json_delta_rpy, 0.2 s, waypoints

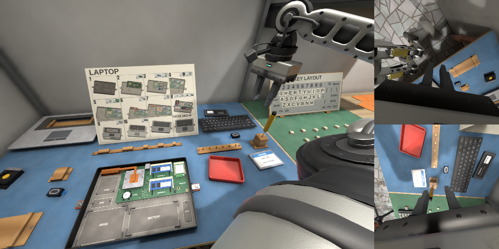R 262 -491 211, 0 0 -100, 97 -23 0, 39. L 289 289 196, 0 0 -100, 99 16 0, 16. Base. Head -39 39. Camera 107 -54 424, 60 -49 -63, -63 -78 0

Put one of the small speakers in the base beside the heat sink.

{"right": {"position": {"x": 48.6, "y": -3.2, "z": -115.1}, "rotation": {"roll": 0.4, "pitch": 0.1, "yaw": -10.5}}, "left": {"position": {"x": 0.1, "y": 0.3, "z": -1.0}, "rotation": {"roll": 0.0, "pitch": 0.3, "yaw": 0.1}}, "base": {"forward": -0.1, "left": 0.0, "turn_left": 0.0}, "head": {"pan": 0.2, "tilt": 0.0}}
